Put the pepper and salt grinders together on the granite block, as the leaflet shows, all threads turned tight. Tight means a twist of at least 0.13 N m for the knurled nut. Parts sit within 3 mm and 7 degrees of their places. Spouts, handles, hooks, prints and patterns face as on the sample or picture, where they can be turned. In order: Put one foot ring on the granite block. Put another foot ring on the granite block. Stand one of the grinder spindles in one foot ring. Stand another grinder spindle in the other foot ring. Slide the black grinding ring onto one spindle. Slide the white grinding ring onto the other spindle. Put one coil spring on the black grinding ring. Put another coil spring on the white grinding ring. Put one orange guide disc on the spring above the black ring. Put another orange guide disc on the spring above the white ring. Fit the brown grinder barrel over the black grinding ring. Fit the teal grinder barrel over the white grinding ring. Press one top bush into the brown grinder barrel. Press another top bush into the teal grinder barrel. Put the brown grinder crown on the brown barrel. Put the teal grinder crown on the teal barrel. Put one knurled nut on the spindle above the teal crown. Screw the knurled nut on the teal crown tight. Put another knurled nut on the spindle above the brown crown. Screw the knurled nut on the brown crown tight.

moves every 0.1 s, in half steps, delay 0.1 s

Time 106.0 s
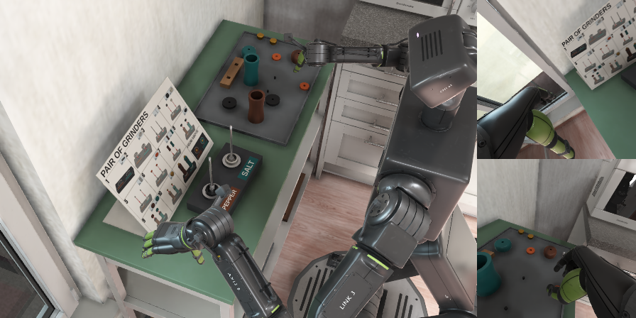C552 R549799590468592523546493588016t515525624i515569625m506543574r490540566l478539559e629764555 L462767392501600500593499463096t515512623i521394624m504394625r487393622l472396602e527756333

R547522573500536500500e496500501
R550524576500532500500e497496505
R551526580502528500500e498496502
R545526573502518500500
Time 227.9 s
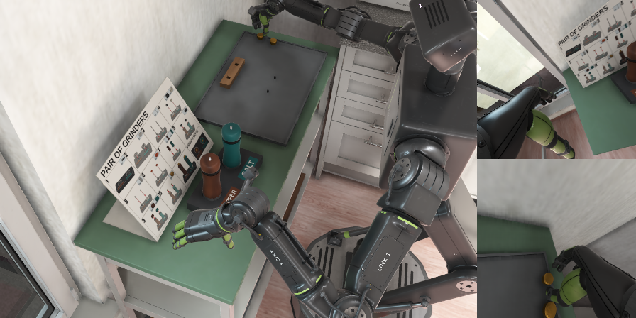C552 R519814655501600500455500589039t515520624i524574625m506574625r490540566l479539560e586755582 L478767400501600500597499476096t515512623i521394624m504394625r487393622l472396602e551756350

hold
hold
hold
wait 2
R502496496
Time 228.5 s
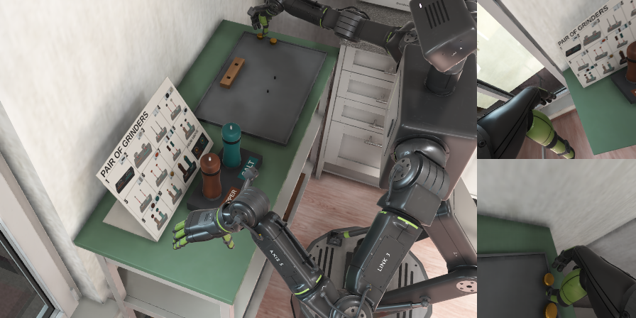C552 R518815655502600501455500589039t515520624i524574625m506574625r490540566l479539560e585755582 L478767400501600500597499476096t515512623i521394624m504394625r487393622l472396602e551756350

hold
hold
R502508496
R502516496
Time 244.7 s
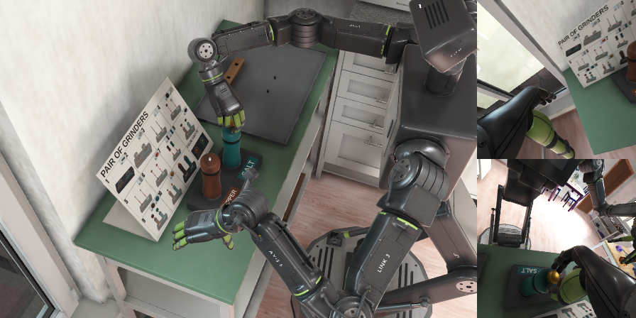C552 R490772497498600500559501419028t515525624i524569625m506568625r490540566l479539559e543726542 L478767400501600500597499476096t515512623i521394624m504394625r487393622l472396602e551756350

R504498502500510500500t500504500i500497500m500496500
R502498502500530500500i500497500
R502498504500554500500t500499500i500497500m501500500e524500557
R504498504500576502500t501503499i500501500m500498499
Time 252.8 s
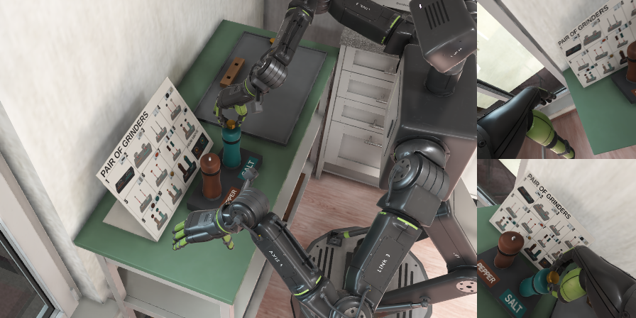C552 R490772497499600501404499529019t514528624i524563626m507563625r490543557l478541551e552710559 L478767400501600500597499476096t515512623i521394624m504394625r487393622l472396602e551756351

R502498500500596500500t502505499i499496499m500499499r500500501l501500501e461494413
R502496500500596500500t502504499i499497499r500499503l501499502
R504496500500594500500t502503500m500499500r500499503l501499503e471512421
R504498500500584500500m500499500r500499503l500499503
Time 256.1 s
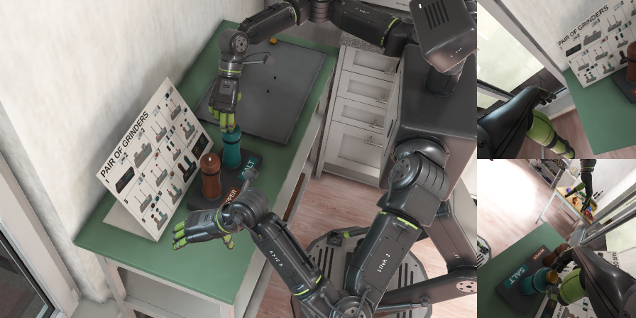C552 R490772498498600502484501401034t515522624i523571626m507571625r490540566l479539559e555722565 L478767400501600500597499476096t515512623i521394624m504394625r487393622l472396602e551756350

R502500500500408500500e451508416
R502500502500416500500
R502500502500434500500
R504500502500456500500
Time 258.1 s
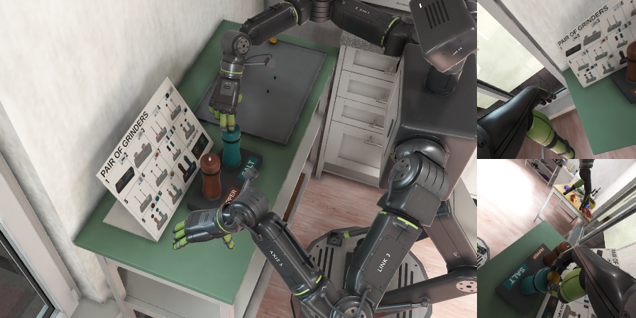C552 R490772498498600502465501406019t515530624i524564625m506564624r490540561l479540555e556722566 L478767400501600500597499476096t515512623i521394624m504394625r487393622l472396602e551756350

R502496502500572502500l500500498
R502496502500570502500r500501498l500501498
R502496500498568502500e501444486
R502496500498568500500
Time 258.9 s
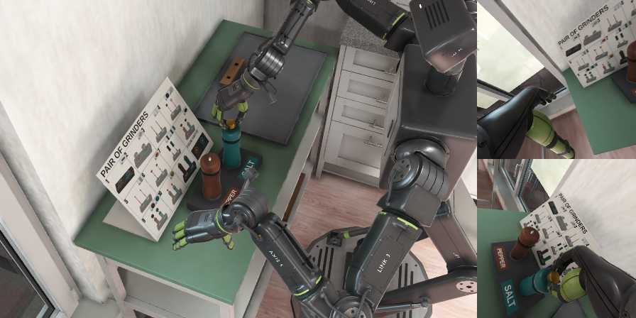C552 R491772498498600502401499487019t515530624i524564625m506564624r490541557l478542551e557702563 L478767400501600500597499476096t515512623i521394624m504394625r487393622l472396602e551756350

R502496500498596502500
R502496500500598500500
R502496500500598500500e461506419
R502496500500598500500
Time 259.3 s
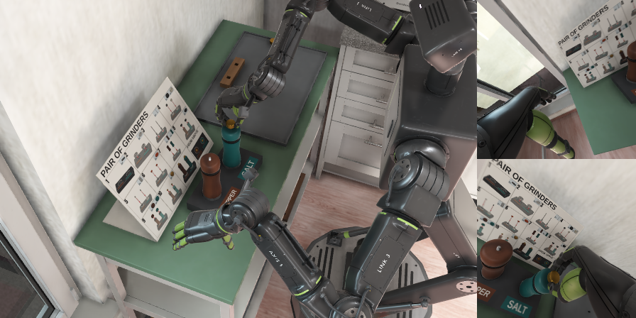C552 R491772497499600501417499556019t514530624i524564625m506564624r490542556l478542551e549701549 L478767400501600500597499476096t515512623i521394624m504394625r487393622l472396602e551756351

R502498500500594500500
R504498500500588500500e475520429
R504498500500570500500
R502496502500550502500
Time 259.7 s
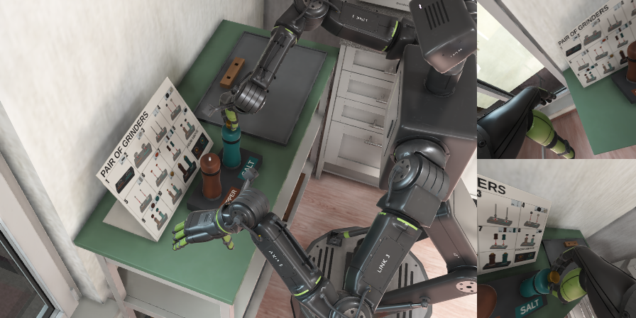C552 R491772497500600501471499596019t514530624i524564625m506564624r490542556l478542551e543704533 L478767400501600500597499476096t515512623i521394624m504394625r487393622l472396602e551756351

R504496502500526502500t503512497r500501499
R504498502500508500500
hold
hold
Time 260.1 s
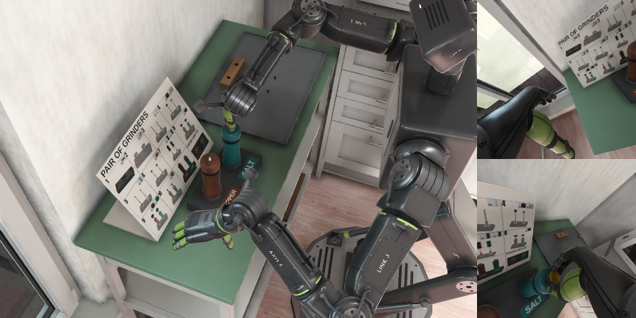C552 R491772497500600501488499599019t515530624i524564625m506564624r490543556l478542551e541706529 L478767400501600500597499476096t515512623i521394624m504394625r487393622l472396602e551756351

R502496502500498500500t502510497m500496499
R502496502500492500500t501504499i499497499m500498499
R502496502500472500500t500499500i500501500m500501500
R502494502500448500500t500497500i500503500m500503500
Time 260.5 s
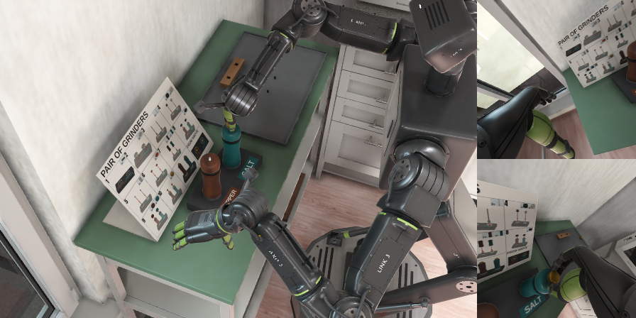C552 R491772497500600501482499598020t515529624i524564625m506564625r490543556l478542551e541706529 L478767400501600500597499476096t515512623i521394624m504394625r487393622l472396602e551756351

R504494502500426500500t500496500i500505500m500505500e518476549
R504494502500410500500t500496500
R504496502500402500500i500503500m500502500r500499501l500499501e531480573
R502498504500402498500t500498500m500501500r500499502l500500503
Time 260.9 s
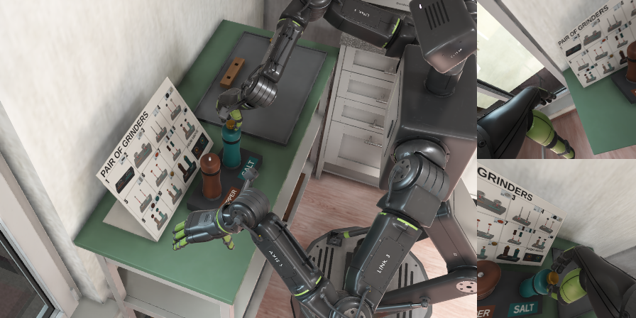C552 R491771497499600502430498572030t515525624i524569625m506569625r490543556l478542551e545702540 L478767400501600500597499476096t515512623i521394624m504394625r487393622l472396602e551756351

R502498504500402498500i500501500r500500505l500499504e537498577
R502498502500402500500r500499504
R504498502498402500500r500498506l501498504
R504500502498406498500r500499505e536510557
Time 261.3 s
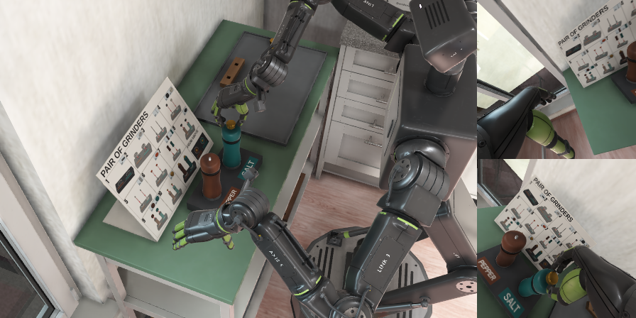C552 R491771497498600503400498505032t515524624i524571625m506570625r490541561l478540555e553700557 L478767400501600500597499476096t515512623i521394624m504394625r487393622l472396602e551756351

R502498504500418498500r500500504l501499503e525500533
R500498502500430500500r500500502
R500498502498436500500
R500498502498436500500l500500501
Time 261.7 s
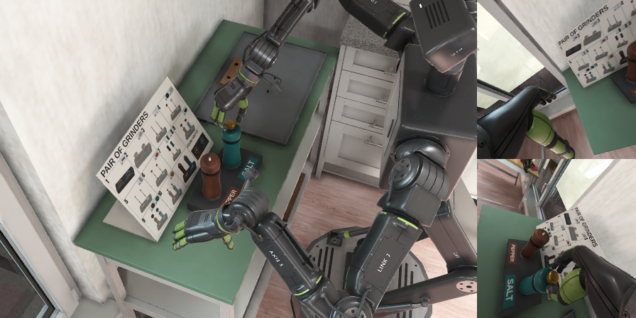C552 R491771497498600502415499447032t515523624i524571625m506570625r490540565l479539559e559702566 L478767400501600500597499476096t515512623i521394624m504394625r487393622l472396602e551756350

R500498502500436500500e494562512
R502500502500436500500
R504500504500428498500
R502498502500418500500
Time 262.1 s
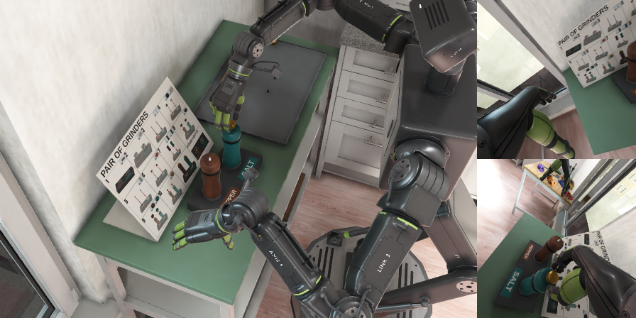C552 R490772498498600501449500414032t515523624i524571625m506570625r490540566l479539560e559714569 L478767400501600500597499476096t515512623i521394624m504394625r487393622l472396602e551756350

R502498500500412500500
R502498500500406500500e452528434
R502500500500402500500
R502500500500406500500
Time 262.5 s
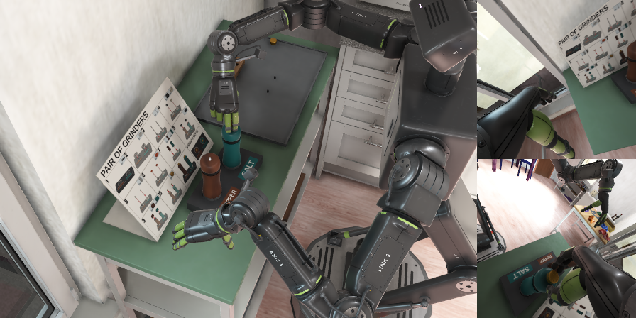C552 R490772498498600500515501401032t515523624i524571625m506570625r490540566l479539560e551723559 L478767400501600500597499476096t515512623i521394624m504394625r487393622l472396602e551756350

R504502500502420500500
R504500502502440500500e471494423
R504500504502462500500
R502498504502482500500
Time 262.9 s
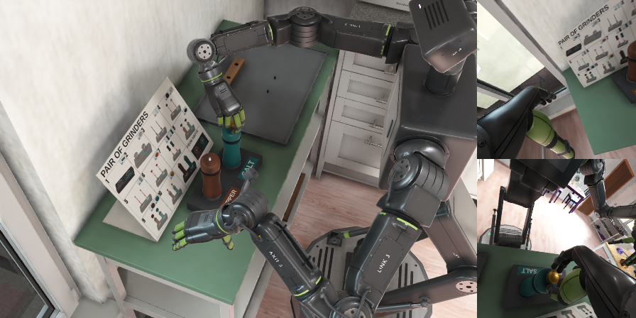C552 R491773497499600499563500423032t515523624i524571625m506570625r490540566l479539560e542724541 L478767400501600500597499476096t515512623i521394624m504394625r487393622l472396602e551756350

hold
hold
hold
R504498500500502502500t500504500i500495500m500496500
R504498500500506502500
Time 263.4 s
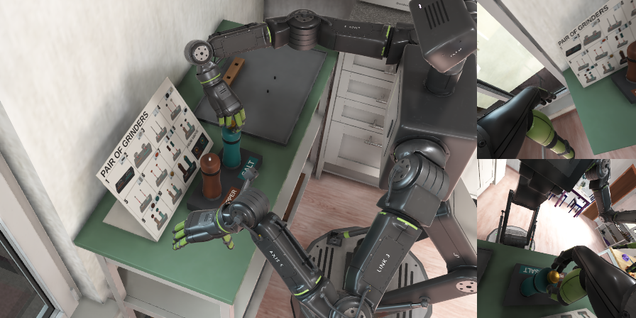C552 R490773498499600500567501426032t515523624i524571625m506570625r490540566l479539560e541724538 L478767400501600500597499476096t515512623i521394624m504394625r487393622l472396602e551756351

R504498502t500504500i500495500m500496500
R504498504500510500500t500503500i500496500m500496500
R504500504500530500500t500501500i500499500m500501500
R504500502500554502500t501505499i499497499m500499500r500500499l500500499e522502563
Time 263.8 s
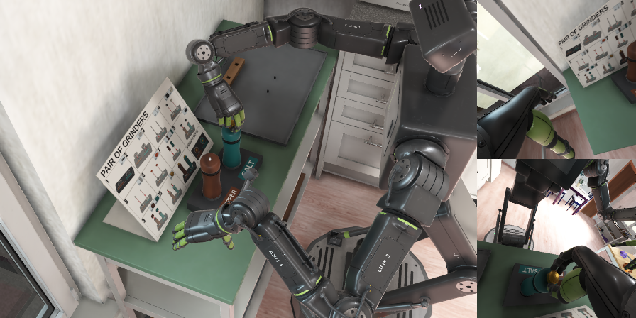C552 R491773497498600500563501422023t515528624i524565626m506565625r490540566l479539560e542724540 L478767400501600500597499476096t515512623i521394624m504394625r487393622l472396602e551756350

R504500504500578502500t501510498i499496499m500497499r500500497l501500497
R504498504498596502500t502510497i499495498e548492594
R504498504498600502500t502511497i499494498m500496498r500500497l501501497
R504498502498598502500i499493498m500495498r500500497e544466564
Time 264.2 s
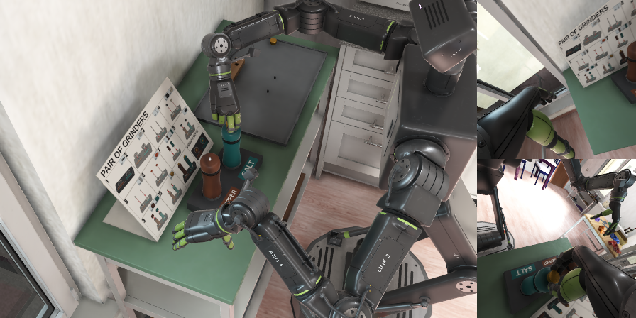C552 R490773498498600501513502401020t514530624i524565625m506565625r490540563l479539557e550723558 L478767400501600500597499476096t515512623i521394624m504394625r487393622l472396602e551756350

R502498500498588502500t502511497i499492498m500494498r500500497l500500498e536450543
R502498500498578502500r500500497l500500498
R504498500498574502500t502512497l500500498e518436507
R504496502500568502500t502510498m499496499r500501497l500501498
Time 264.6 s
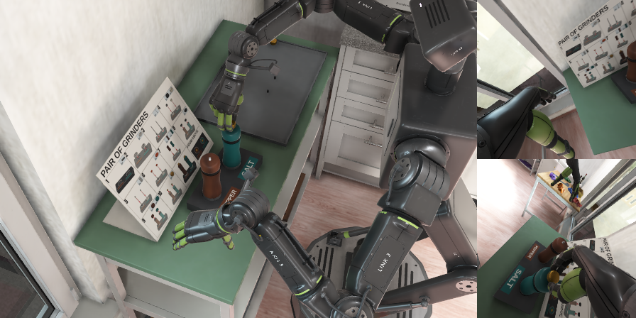C552 R490773498498600502449500414019t514530624i524565625m507564624r490540560l479540554e558714568 L478767400501600500597499476096t515512623i521394624m504394625r487393622l472396602e551756350

R504496502500564500500t503512497m499495498l500501498e501452486
R504498500498564500500t503511497e496490492
R502498500498572500500t502508498i499495499m500497499r499501499l500501499e488526494
R500498500500582502500t502509498i499494499l500501499e475546485
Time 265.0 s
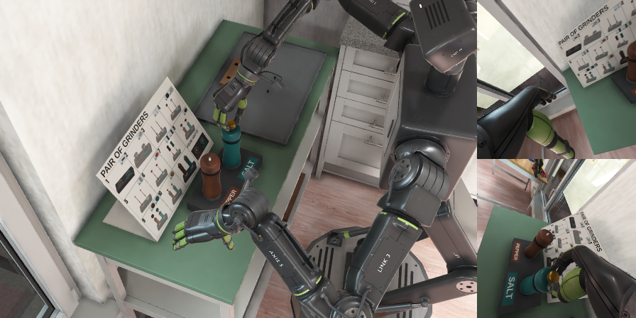C552 R491772497498600502414499449019t515530624i524565625m506564624r491541557l479541552e559704567 L478767400501600500597499476096t515512623i521394624m504394625r487393622l472396602e551756350

R500496500500592502500t502511497i499493498m500496498r499501499
R502496500500600502500t502512497i499492498m500495498r500502499
R502498498500604502500
R502496498500604502500t502513496i498491498m500494498e453498416
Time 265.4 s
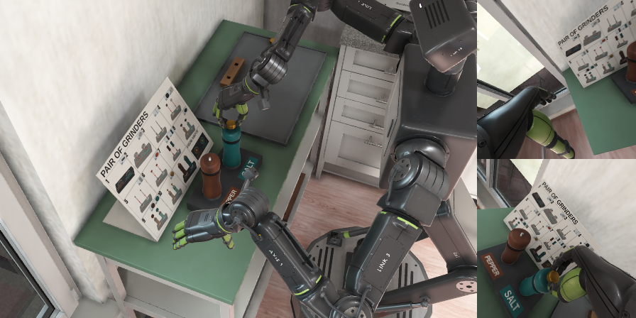C552 R491772497499600502401498514019t515530624i524565625m506564624r490542556l478542551e553710560 L478767400501600500597499476096t515512623i521394624m504394625r487393622l472396602e551756351

R502496500500604500500e457494408
R502496502500604500500e463498407
R502496502500604500500
R504496500500598500500
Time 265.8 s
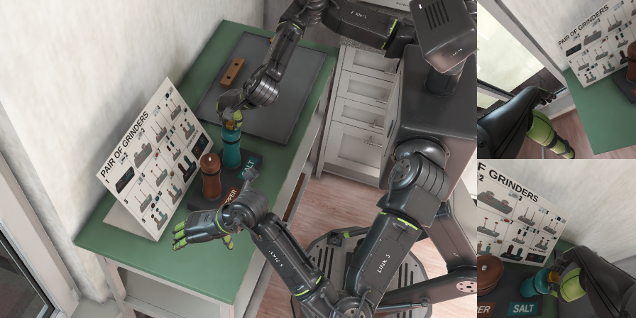C552 R491772497499600501439499579019t515530624i524564626m506564625r490543556l478542551e544709542 L478767400501600500597499476096t515512623i521394624m504394625r487393622l472396602e551756350

R504498500500584500500
R504498502500562500500t502512497i499492497m500495498
R504496502500540500500
Ri499492498
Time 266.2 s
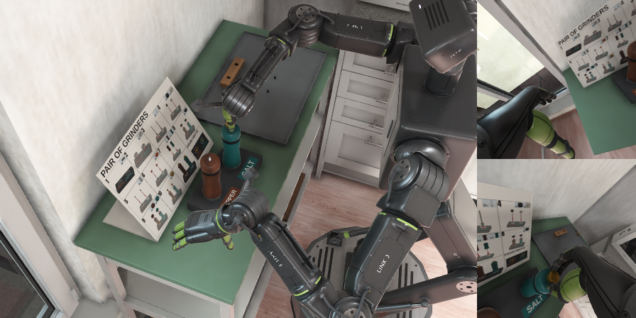C552 R491773497499600501498499600019t515530624i524564626m506564625r490543556l478542551e540715529 L478767400501600500597499476096t515512623i521394624m504394625r487393622l472396602e551756351

R502496500500504500500t502513497
hold
R504498502
Rt502509498i499493498m500496499
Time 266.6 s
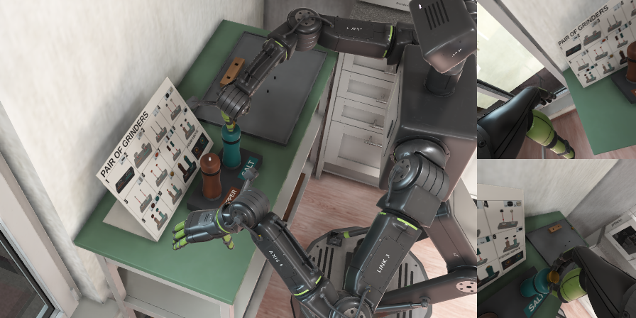C552 R491773497500600501506499600019t515530624i524564626m506564625r490543556l478542551e540716528 L478767400501600500597499476096t515512623i521394624m504394625r487393622l472396602e551756351

Rt502506498i499495498m500498499
Rr500500501
R502496502500498500500t501503499i499498499m500499499
R502496502500496500500t500501500i500500501m500499500r500500499
R502496502500484500500t500499500i500502500m500502500r500500499e502486504
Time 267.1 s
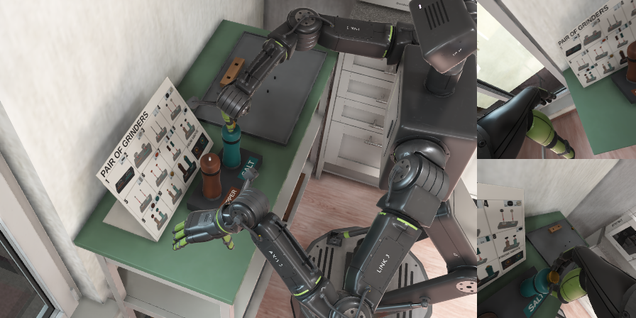C552 R491773497500600501505499600021t515529624i524565625m506564625r490543556l478542551e540716528 L478767400501600500597499476096t515512623i521394624m504394625r487393622l472396602e551756351

R504494502500462500500t500497500i500503500m500504500e509458516
R504494504500436500500t500494500i500506499m500506500r500499502l500499501e515442531
R504494504500414500500t500495500i500505500r500499504l500499504
R504496504500402498500r500497505l500499503
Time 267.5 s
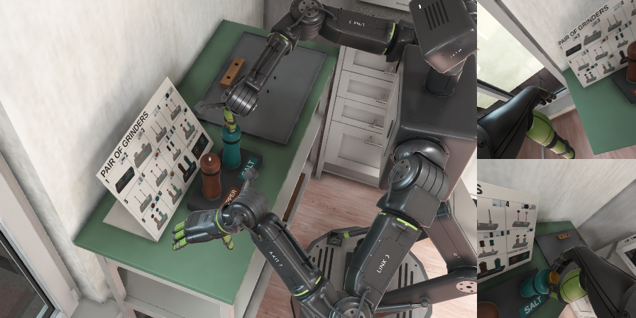C552 R491772497499600501476499597028t515525624i524569625m506568625r490543556l478541551e541708532 L478767400501600500597499476096t515512623i521394624m504394625r487393622l472396602e551756351

R502498504500398498500i499500500r500498506l501499505
R502498504500398500500i500499500r500500504l500500503
R502498502500398500500r500501503l500500503
R502498502500398498500r500500502e543506578
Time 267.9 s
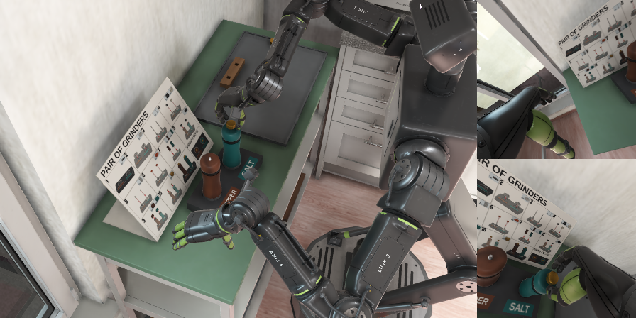C552 R491772497499600502416498553033t515522624i523571625m506571625r490540563l478540556e548704549 L478767400501600500597499476096t515512623i521394624m504394625r487393622l472396602e551756351

R502498502500396498500t500501500r500500502
R502498502498402500500l501500501e538514559
R502498504498416500500r500500501
R500498504498426500500
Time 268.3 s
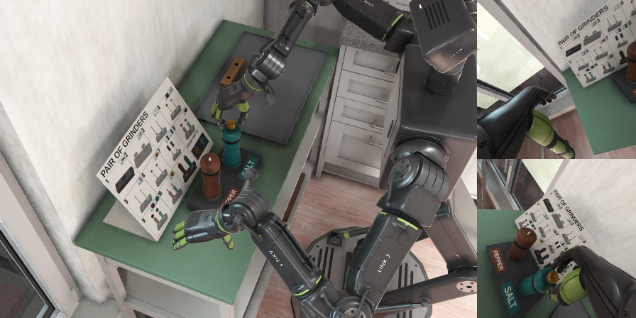C552 R491772497498600502402499479033t515523624i524570626m506571625r490541565l478540558e557706565 L478767400501600500597499476096t515512623i521394624m504394625r487393622l472396602e551756351

R500498502500430498500l500499501
R500498502500432498500
R500498502500432500500
R502500502500428500500
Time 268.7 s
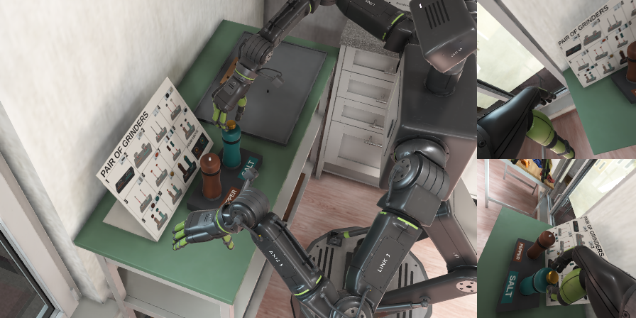C552 R491771498498600502427500432032t515523624i524570626m506571625r490541566l479539559e560711569 L478767400501600500597499476096t515512623i521394624m504394625r487393622l472396602e551756350

R504500502500422500500
R504498502500418500500
R502498500500408500500
R502498500500400500500
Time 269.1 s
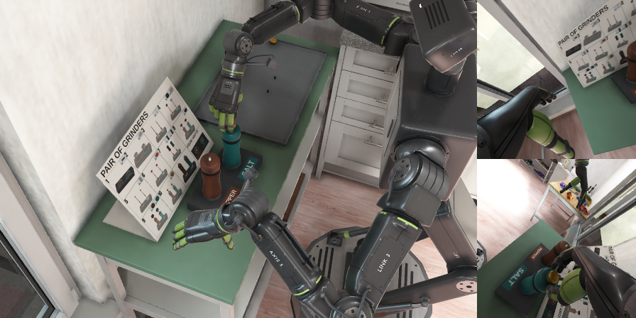C552 R491772498498600501475501403032t515523624i524570626m506571625r490541566l479539559e555722566 L478767400501600500597499476096t515512623i521394624m504394625r487393622l472396602e551756350

R502500500500400500500e445508408
R502500500500406500500
R502500500502426500500
R504500502502448500500
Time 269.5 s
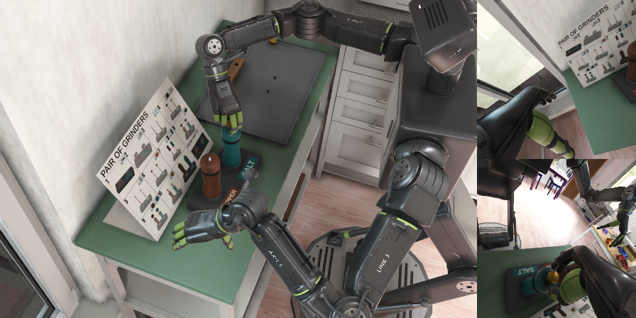C552 R490772498498600499546500411032t515523624i524570626m506571625r490541566l479539559e545725548 L478767400501600500597499476096t515512623i521394624m504394625r487393622l472396602e551756350

R504500504502472500500
hold
hold
hold
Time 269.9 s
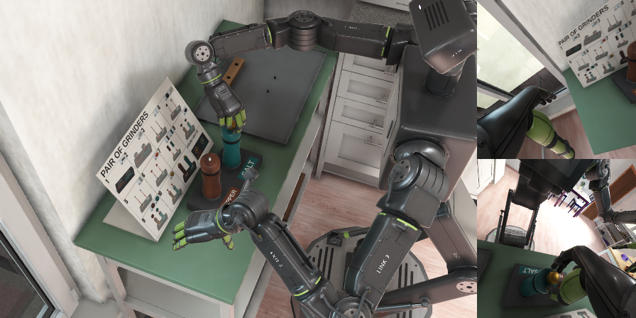C552 R491773497499600500567501425032t515523624i524570626m506571625r490541566l479539559e542725539 L478767400501600500597499476096t515512623i521394624m504394625r487393622l472396602e550756351

Rt500504500i500495500m500496500
R502498502500504500500
R502498502500506500500t500504500i500494500m500495500
R502498502500510502500t500504500m500496500
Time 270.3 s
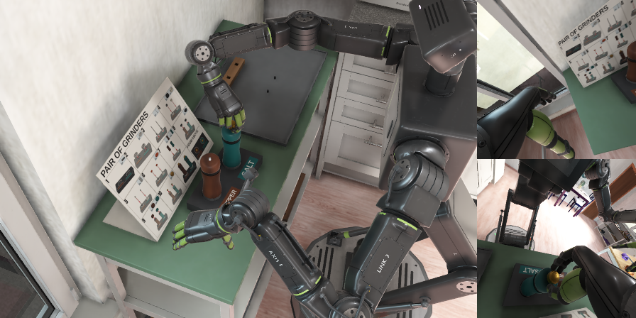C552 R491773498499600500566501425026t515526624i524567626m506568625r490541566l479539559e542725539 L478767400501600500597499476096t515512623i521394624m504394625r487393622l472396602e551756351

R504498502500530502500t500499500i500499500m501500500
R504498504500554500500t501504499i499497499m500499499r500500499l500500499e522500561
R504498504500578502500t501509497i499495498m500497498r500500497l501500497
R504498502500594502500t501508498e547494592
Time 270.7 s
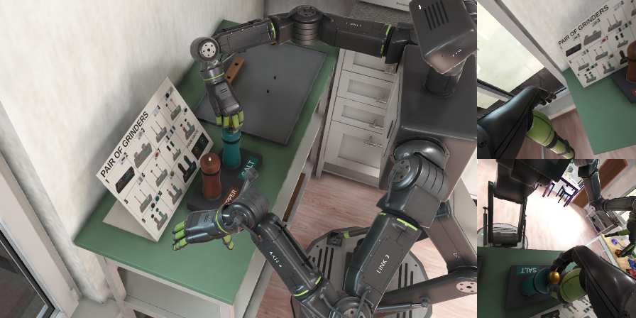C552 R490773498498600501547501412022t515528624i524564626m507566625r490541566l478539559e545725547 L478767400501600500597499476096t515512623i521394624m504394625r487393622l472396602e551756350

R504498502498600502500t501508498m500496499r500500497l501501497
R504498502498600502500t501510498i499494499m500495499r500500497e547472568
R502496500498590502500t501511497i499494498l500500498e538454547
R502498500498578502500r500500497l500500498
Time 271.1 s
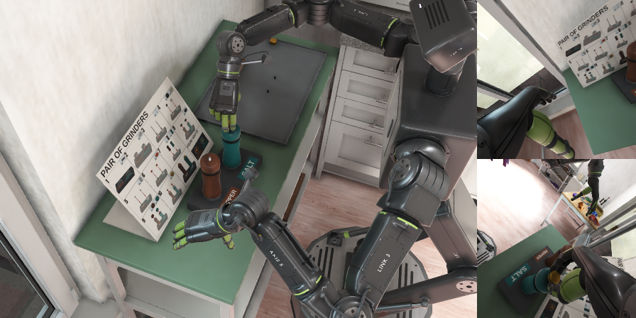C552 R490773498498600502476502403020t515529624i524564625m506565625r490540562l479540555e555722565 L478767400501600500597499476096t515512623i521394624m504394625r487393622l472396602e551756350

R504498500498572502500t502512497i499492498m499493498l500500498e518442511
R504496502498570502500r500501497l500501498
R502498502498568500500l500501498e502462492
R502498500500568500500e494502494
